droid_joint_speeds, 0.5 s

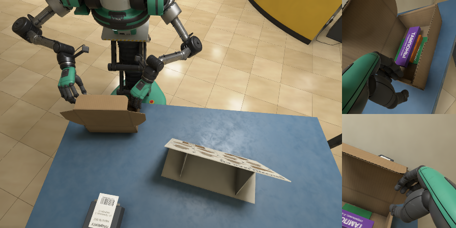R joints 58 55 -57 122 23 -54 76, 566 -105 968, 39 35 -85, 91 -4 40, 31, tips 15 24 124, 21 70 125, 4 71 126, -13 69 122, -28 72 109. L joints 39 41 -32 112 55 -73 -3, 506 126 872, 2 -1 -100, -71 70 -2, 30, tips 15 -25 124, 21 -69 125, 4 -70 126, -13 -70 122, -28 -72 110. Torso joints 229. Base. Camera 1045 259 1631, -52 4 -85, 0 100 4

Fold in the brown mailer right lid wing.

[0.16, 0.20, 0.16, -0.68, 1.58, 0.39, -0.53, 0.68, 0.000, 0.000, 0.000, 0.000, 0.000, 0.000, 0.000, -0.003, 0.000, 0.000, 0.000, 0.000, 0.000, 0.000, 0.000, 0.02, 0.06, 0.24, 0.02, 0.11, -0.09, 0.36, 0.69, 0.000, 0.000, 0.000, 0.000, 0.000, 0.000, 0.000, 0.012, -0.004, 0.000, 0.000, 0.000, 0.000, 0.000, 0.000, -0.003, 0.000, 0.000, 0.000]
